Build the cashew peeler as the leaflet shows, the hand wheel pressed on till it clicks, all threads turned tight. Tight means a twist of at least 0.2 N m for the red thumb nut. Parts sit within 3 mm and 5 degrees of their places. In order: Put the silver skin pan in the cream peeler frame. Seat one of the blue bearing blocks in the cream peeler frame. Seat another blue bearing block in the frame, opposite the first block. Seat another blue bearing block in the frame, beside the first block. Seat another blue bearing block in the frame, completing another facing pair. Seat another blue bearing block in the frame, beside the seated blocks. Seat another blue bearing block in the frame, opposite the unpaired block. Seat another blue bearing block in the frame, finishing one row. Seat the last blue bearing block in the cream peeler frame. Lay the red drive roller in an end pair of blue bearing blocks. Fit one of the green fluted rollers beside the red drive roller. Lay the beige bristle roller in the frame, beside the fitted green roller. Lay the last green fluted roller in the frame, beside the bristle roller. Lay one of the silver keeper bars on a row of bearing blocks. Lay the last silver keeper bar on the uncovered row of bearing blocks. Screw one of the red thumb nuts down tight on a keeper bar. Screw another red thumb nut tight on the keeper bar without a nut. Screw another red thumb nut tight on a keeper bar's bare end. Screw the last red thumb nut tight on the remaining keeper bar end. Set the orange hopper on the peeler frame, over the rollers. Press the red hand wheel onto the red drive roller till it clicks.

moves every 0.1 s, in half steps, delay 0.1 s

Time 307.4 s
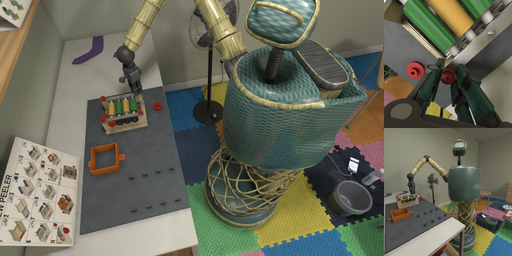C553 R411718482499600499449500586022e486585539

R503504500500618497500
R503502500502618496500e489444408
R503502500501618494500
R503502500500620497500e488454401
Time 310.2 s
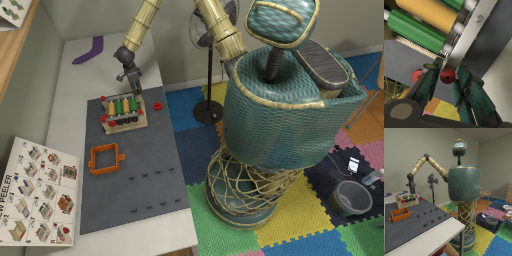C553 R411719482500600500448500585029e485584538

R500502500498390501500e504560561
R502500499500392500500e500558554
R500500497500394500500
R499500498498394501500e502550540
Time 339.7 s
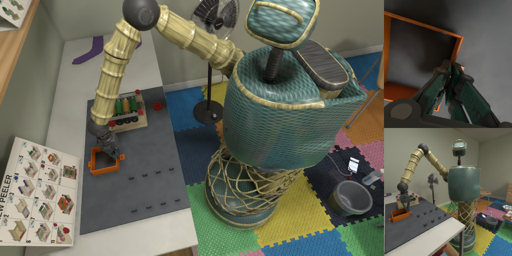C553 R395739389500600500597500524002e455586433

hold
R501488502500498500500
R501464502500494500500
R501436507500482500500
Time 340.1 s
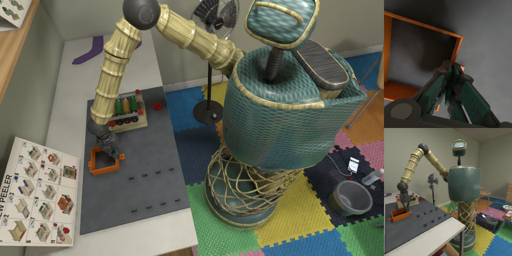C553 R395737389500600500597500525002e456586433

R500414516500466500500e525456559
R499410534500454500500e523456585
R497416557500450500500e520462600
R496432573500450500500e518472610
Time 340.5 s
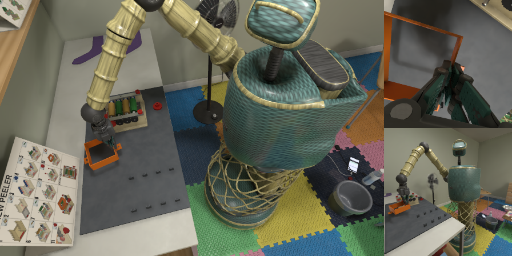C553 R395717397500600500584500555002e462575451

R495450589500450500500e511484615
R496464599500450500500e508492617
R493470602500450500500e510498616
R494474603502448499500e511506615
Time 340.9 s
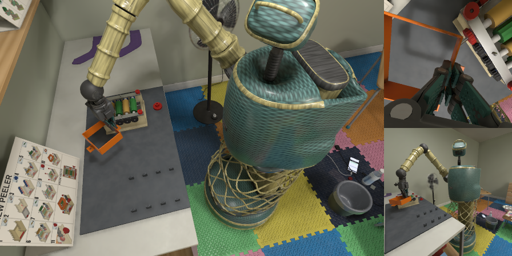C553 R394709415500600499561501580002e464573471

R494474603500448500500e517510615
R496472602500450500500e521514614
R496474602501450502500e525518612
R493476602501450502500e528524609
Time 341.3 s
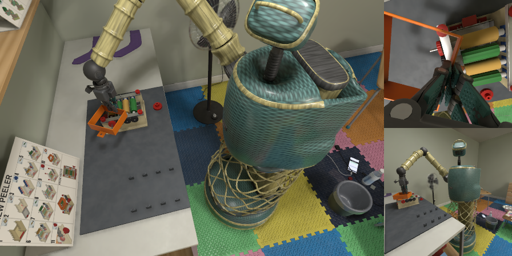C553 R392703438500600499525500597002e468575497

R493480602502450499500e528530606
R494494593500454500500e522534593
R495518576500460500500e508536573
R498536551501468502500e497532547
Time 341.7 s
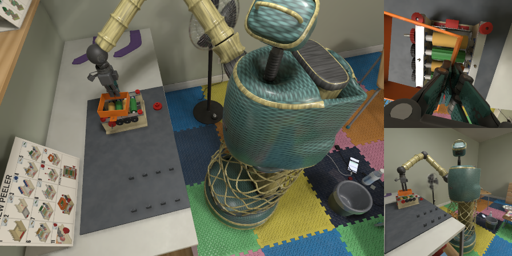C553 R391701461500600499485501599002e473583524

R499542524503480500500e488524520
R501530507502490499500
R500512500500496500500
hold
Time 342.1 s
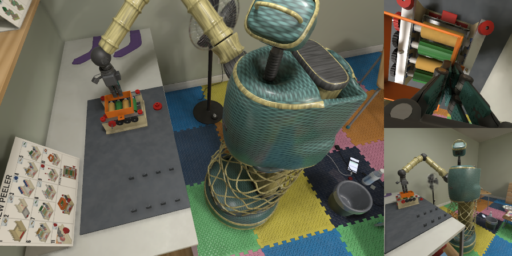C553 R390708464501600500475500597002e471587527

hold
R500500500
R499502506
R498502510
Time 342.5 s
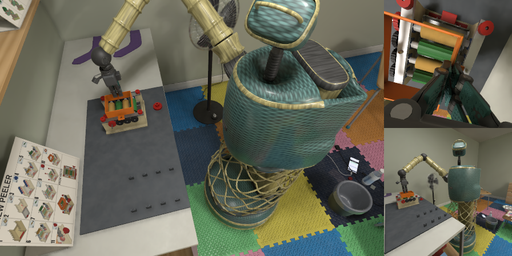C553 R390708465500600500475500597002e471587527

R498502510
R498502510
R496500508
R496500508499500498500
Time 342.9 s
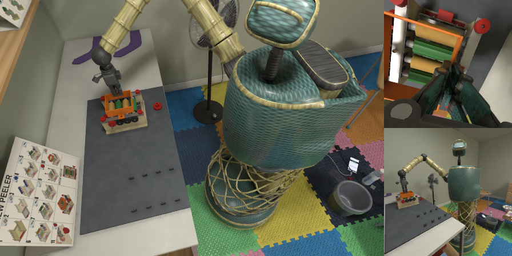C553 R390709467500600500475500597002e472588529

R498502510
R498502510
R498502510498500501500
R499502508
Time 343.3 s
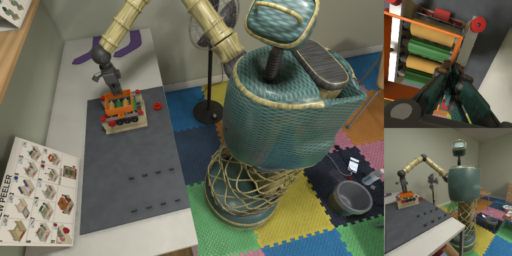C553 R389709469501600500475501597002e472589530

R499502508
R498502510
R499504506
R500506500
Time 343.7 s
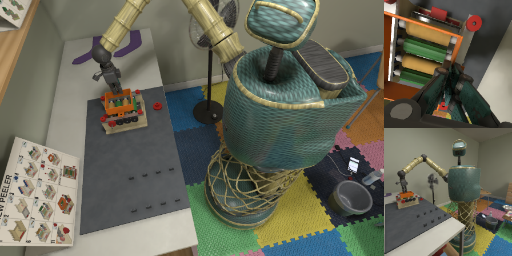C553 R388710471500600499475501597002e472590532

R502506499
R502508499
R502510499
R500510500
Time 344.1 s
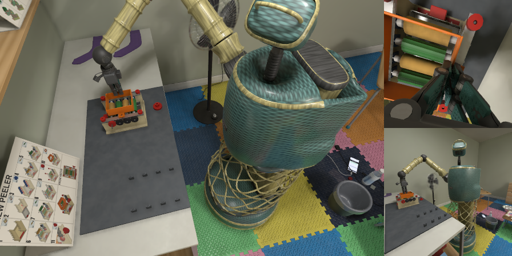C553 R389712471500600499475501597002e471590531

R499508498
R500508497
R502506499e497508505
R500504500
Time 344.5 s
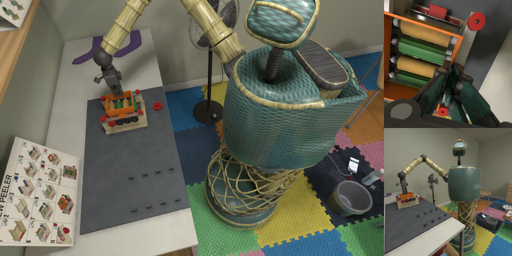C553 R388714471500600499475501597002e470591531

hold
hold
R500500500
hold
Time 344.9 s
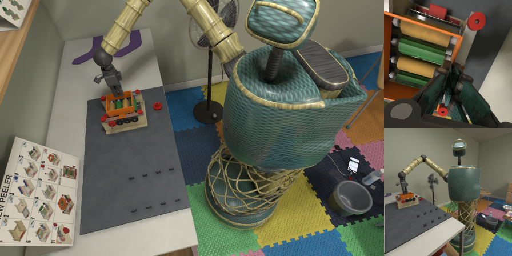C553 R388714471500600499475501597002e470591531

hold
hold
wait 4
R500500500500500500540
R500500500500500500540
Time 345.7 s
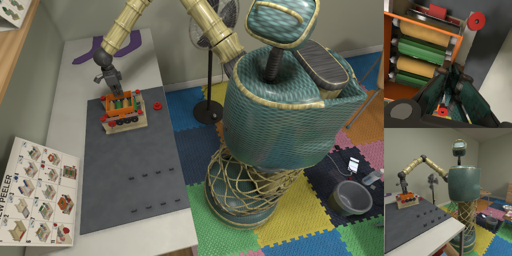C553 R388714471500600499475501597002e470591531

R502498499500500500540
R502498499500500500537
hold
hold
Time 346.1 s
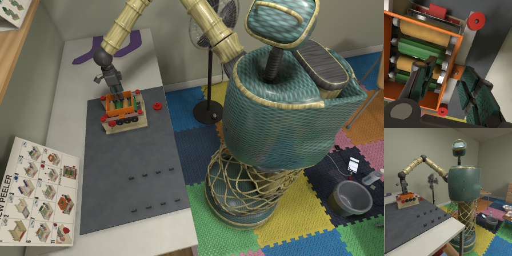C553 R388714472500600499475501597059e470591531

hold
R500484497
R502464499
R517450504496488508500
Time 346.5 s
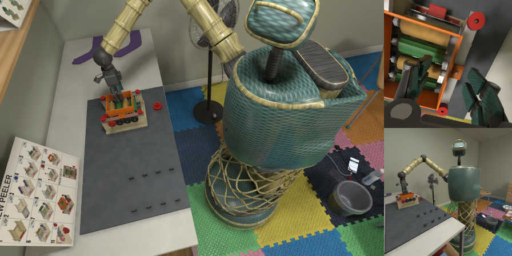C553 R388713471501600499475501597066e471591532

R539448512494472521500e577492569
R562468522489462530500e600512599
R574496524484456531500e608540619
R560510516488466523500e581548596
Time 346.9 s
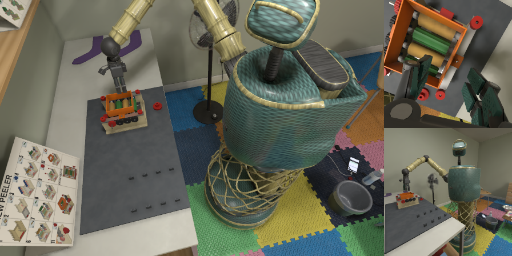C553 R396703474487599493458501591066e486590545

R531508506492482512500e542534554
R514506499497490505500e520520528
R513506500498492504500e514516520
R513502503497494505500e515518521
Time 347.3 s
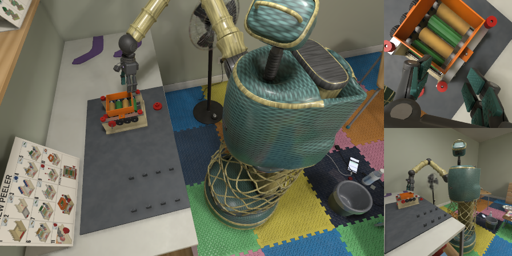C553 R405705477478596483442501581066e498598560

R513502503495494504500
R513506503497492503500
R513504503498492504500e516542536
R513502503497494505500e518564547
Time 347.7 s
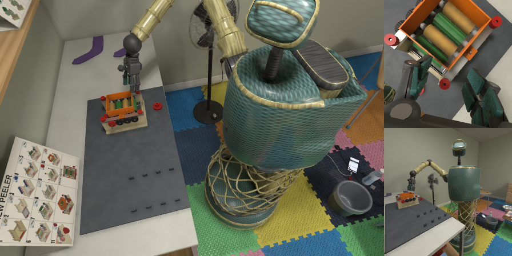C553 R407706478476595479438501578066e502602565

R513506503495494504500e516576551
R513508497495490504500e513600557
R515506496497490503500e510632562
R513504503497494505500e513650560
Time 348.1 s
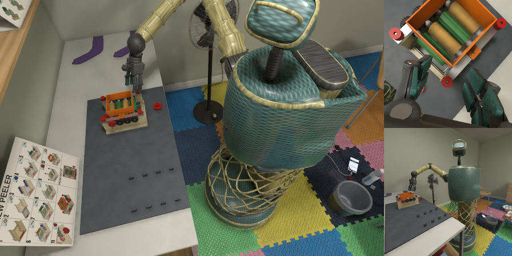C553 R411708478474593474432501573066e506627580

R513504510495494507500e520656553
R519506508492490506500e523660541
R524508504492486506500e527656530
R500498500500500500500
